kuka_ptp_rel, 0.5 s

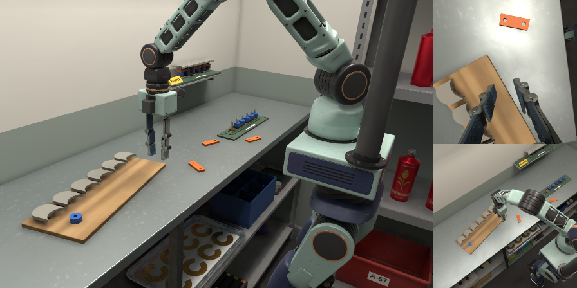R joints -48 40 -32 104 29 44 90, 480 188 91, 0 -1 -100, -100 0 0, 38. Torso joints 419. Base. Camera -156 963 531, 46 -80 -38, -86 -51 6

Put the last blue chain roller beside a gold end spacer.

PTP_REL {A1 -9.24, A2 8.70, A3 1.25, A4 -17.68, A5 -0.40, A6 8.55, A7 16.91}
